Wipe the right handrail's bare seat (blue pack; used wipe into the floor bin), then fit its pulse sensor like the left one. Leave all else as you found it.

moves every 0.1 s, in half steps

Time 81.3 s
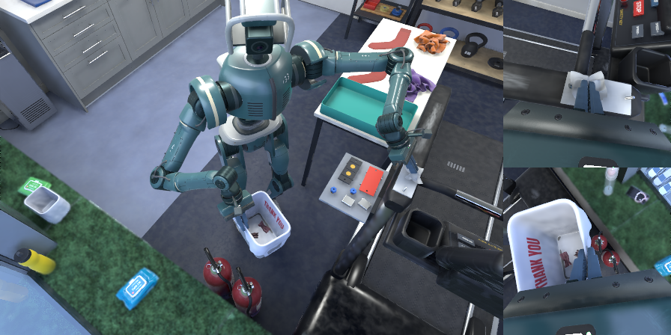C556 R487747348525588460415500447005e411735392 L634718389557573463446500416002e628676480

L445430502
L432442515
L418464532e492470490
L409484543
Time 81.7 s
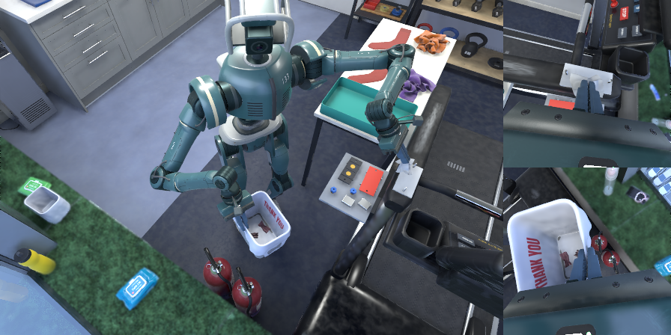C556 R486747348525588460415500447005e411735392 L620706392557573462445500416002e626670477

L422494539
L443498529
L470500515
hold
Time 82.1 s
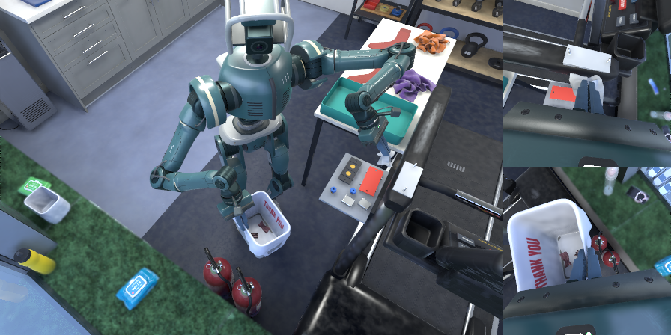C556 R486747348525588460415500447005e411735392 L607705398557573463445500416002e625668475

hold
L500500500
hold
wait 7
L486502492500508500500
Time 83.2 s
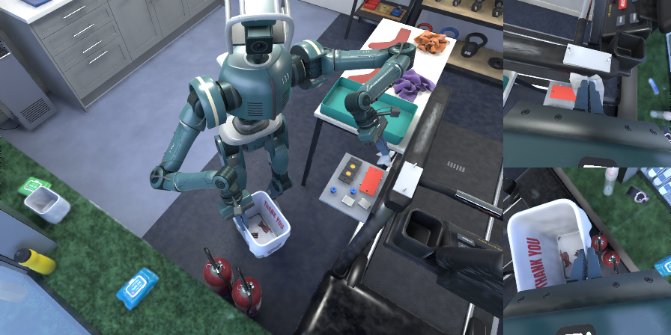C556 R486747348525588460415500447005e411735392 L607705398557573463445500416002e625668475

L469502479500518500500
L445504464502532501500
L426506453502542501500
L412506444502550501500e488496462
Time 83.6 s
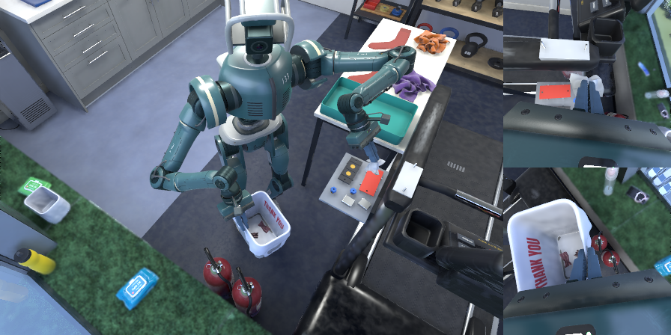C556 R486747348525588460415500447005e411735392 L597706391548574452429501429002e624668469

L406506443501554503500e485494463
L403506444501554503500
L404506446501552503500
L398504452502548501500
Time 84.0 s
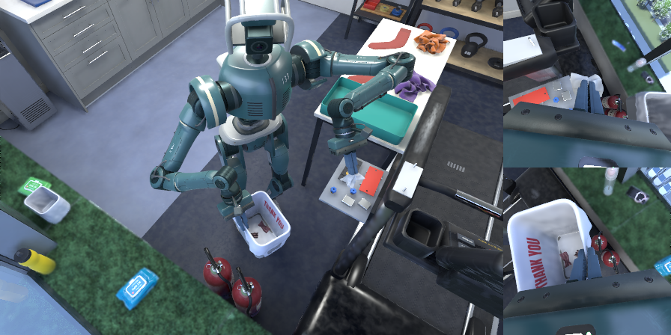C556 R486747348525588460415500447005e411735392 L574707378523575438406500465002e620667460

L393504461500542500500e470496445
L388504469500536500500e464494440
L389502475502534501500e458492442
L386502475502534501500
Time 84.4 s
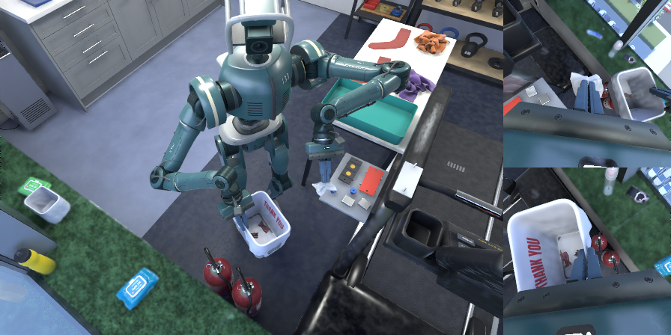C556 R486747348525588460415500447005e411735392 L550708371506575434400501492002e612666447

L389500475502532501500
L388504477502532501500
L387504478502532501500
L385502477500534500500e440500449
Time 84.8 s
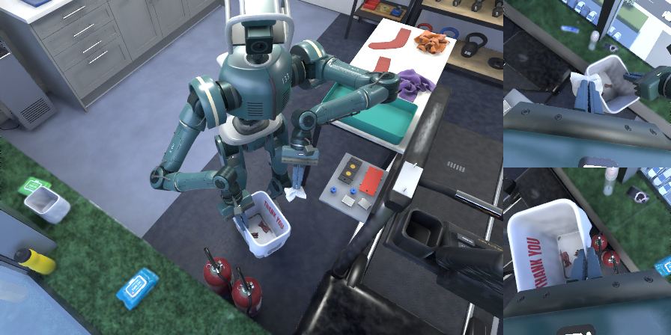C556 R486747348525588460415500447005e411735392 L526709366490576436401500515002e600667435

L390502478500532500500e437502453
L398508480502530501500e439504458
L408518482502526501500e443512463
L435536484500518500500
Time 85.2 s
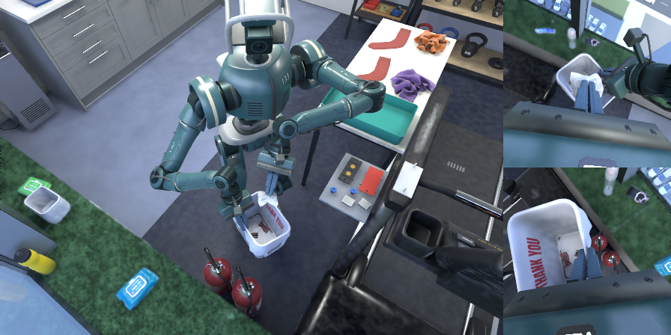C556 R486747348525588460415500447005e411735392 L505711362478577440406500535002e587668425

L462554489500512500500
L482564491
L494566494
L498552496
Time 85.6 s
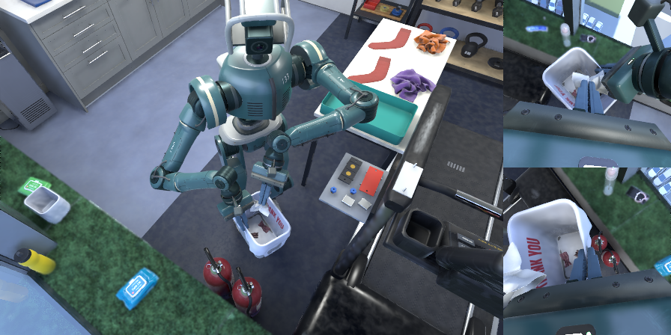C556 R486747348525588460415500447005e411735392 L502725360476577441408500538002e583675422

L498534499
L500516500
L500506500
hold
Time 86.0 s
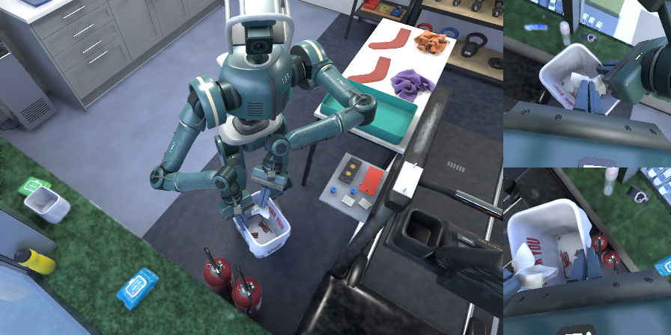C556 R486747348525588460415500447005e411735392 L501728360476577441408500538002e583678421

hold
hold
hold
hold
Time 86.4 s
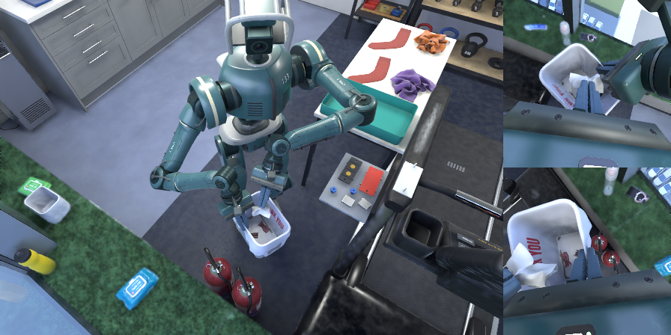C556 R486747348525588460415500447005e411735392 L501728360476577441408500538002e583678421

hold
hold
hold
hold
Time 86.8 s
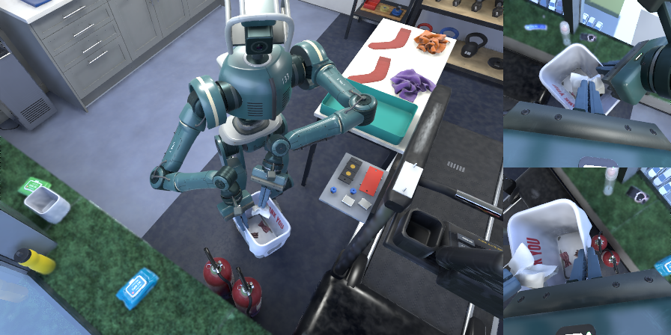C556 R486747348525588460415500447005e411735392 L501728360476577441408500538002e583678421

hold
hold
hold
L500500500500500500540
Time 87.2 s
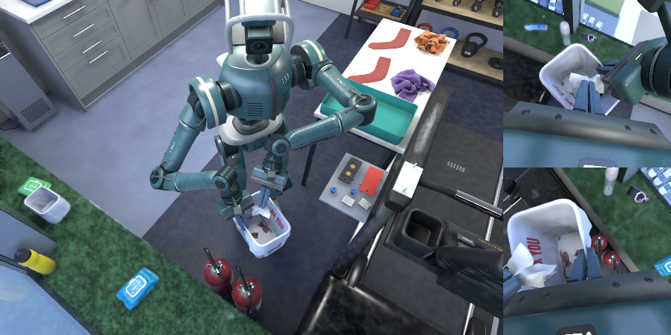C556 R486747348525588460415500447005e411735392 L501728360476577441407500538003e583678421

L500500500500500500540
L500500500500500500540
L500500500500500500540
hold
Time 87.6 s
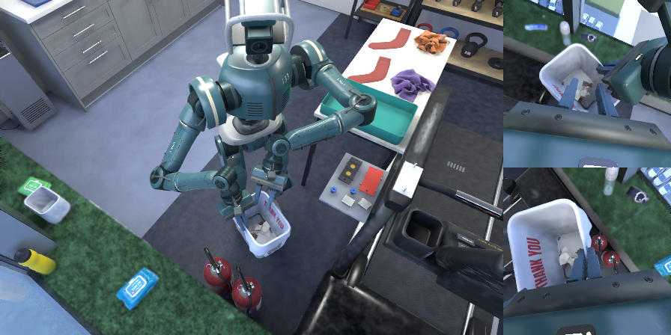C556 R486747348525588460415500447005e411735392 L501728359476577441407500538038e583678421

hold
L498500503499502502500
L492500505
R503500499502502501500
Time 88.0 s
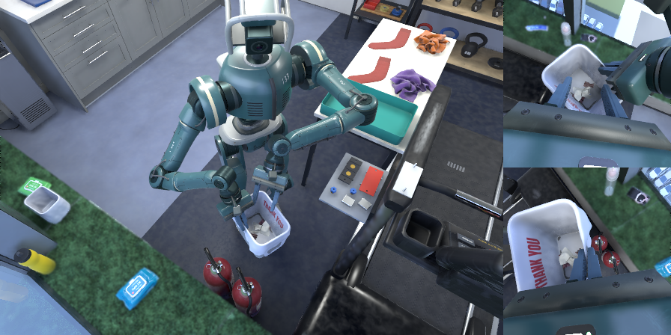C556 R486747348526588460416500446005e410735393 L502728359476576440407500538055e584678422

hold
hold
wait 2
L495486511502502501529
L499468521
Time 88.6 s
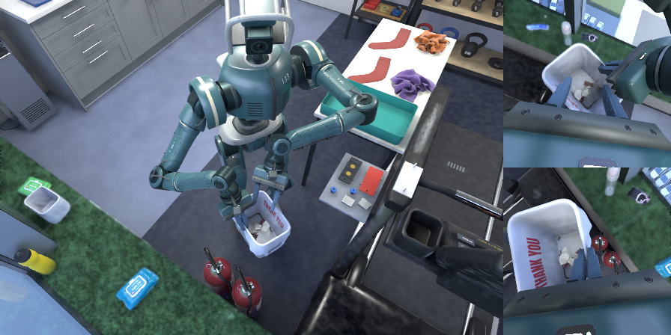C556 R486746348527588461416501445005e411735393 L503727360477577441407501537060e584678422

R502502501 L508442533
L512426545
L540448545499502502500e551464536
L560476543499504502500e565482544
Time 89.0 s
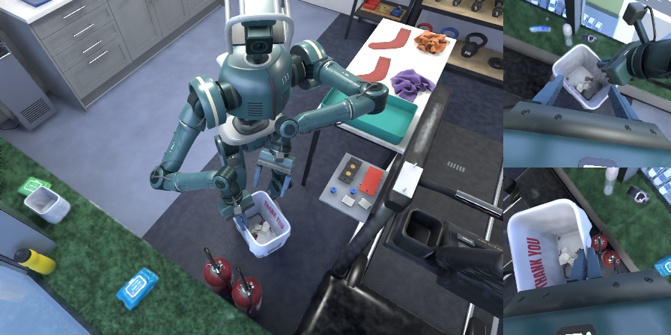C556 R487747348525588460416500447005e411735392 L509715369475576440408500539084e590671427

L577508542500504500500
L588530539502506501500
L596542539502506501500
L596544539500506500500
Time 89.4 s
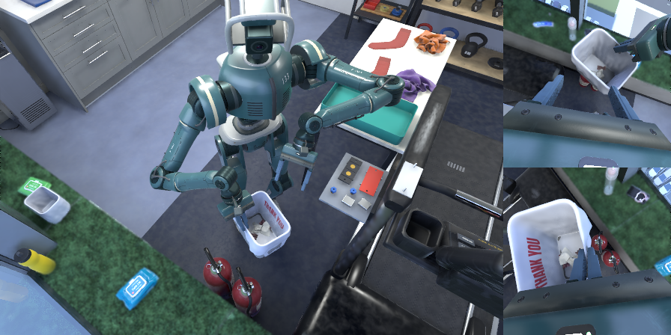C556 R487747348525588460416500446005e411735392 L528721377472576441409500542084e608675440

L594544538500506500500e574526590
L596544539500506500500
L596542539500506500500
L596544539500506500500
